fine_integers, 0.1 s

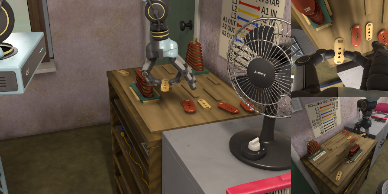R 595 199 118, 10 -1 -99, 98 -17 10, 23, tips 0 -25 158, 30 103 172, 0 22 160, -30 101 173. Camera 443 -1026 642, 6 90 -42, 100 -7 -1
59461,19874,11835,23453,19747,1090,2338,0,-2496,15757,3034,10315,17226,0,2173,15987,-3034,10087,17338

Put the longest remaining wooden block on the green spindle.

57787,23846,15530,22433,20896,958,896,0,-2275,15678,3034,10111,17366,0,1712,15791,-3034,10020,17373
